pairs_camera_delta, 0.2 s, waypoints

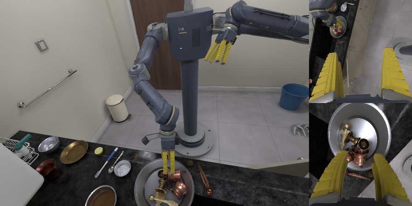R 59 274 662, 4 95 30, -2 -30 95, 69. L 301 -208 763, -36 89 29, -4 -32 95, 110. Camera 717, -16 -78 -61

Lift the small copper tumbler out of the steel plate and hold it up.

R: position x=+0 y=+10 z=+2 grip=-1
